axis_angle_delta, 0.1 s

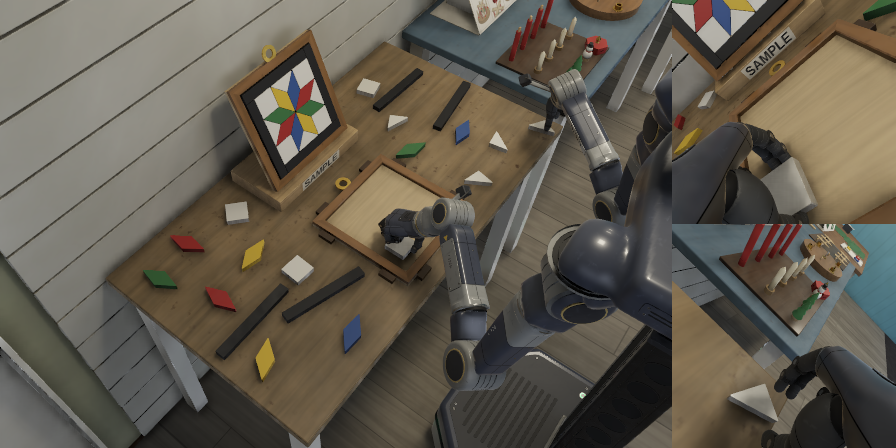R 376 -496 57, 0 0 -100, 18 -98 0, 41, tips 15 19 124, 24 74 126, 6 75 125, -10 40 66, -22 39 60. L 472 60 26, 0 1 -100, -100 1 0, 50, tips 15 -14 124, 23 -79 125, 7 -79 125, -10 -42 57, -22 -41 52. Base. Camera 63 823 1243, 37 -47 -80, -78 -62 0

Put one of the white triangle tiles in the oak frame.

right position: 0.3 -0.3 -0.3; rotation: 0.01 0.04 1.00 0.5; gripper: 4.0; thumb: 0.0 0.1 0.0; index: 0.0 0.0 0.0; middle: 0.0 0.0 0.0; ring: 0.0 0.0 0.1; little: 0.0 0.0 0.0
left position: 0.1 0.0 -0.3; rotation: 0.33 -0.87 0.37 0.1; gripper: 3.5; thumb: 0.1 -0.8 -0.1; index: 0.0 0.4 -0.1; middle: 0.0 0.4 -0.1; ring: 0.0 0.0 0.0; little: 0.1 0.1 0.1
base: 0.0 0.0 0.0
